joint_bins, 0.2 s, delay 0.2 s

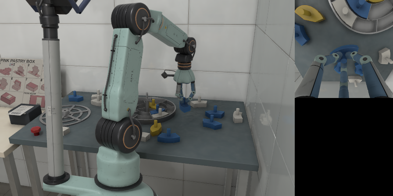R joints 25 3 106 5 61 1, 370 -172 117, 0 -1 -100, 88 -48 1, 10, tips 0 -13 146, 11 7 147, -11 6 146. Torso joints 153. Base. Camera -802 -294 600, 90 23 -37, 23 -97 -2

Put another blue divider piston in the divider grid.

103 125 124 121 135 154 0 128 128 128 128 128 128 128 128 128 128 128 128 128
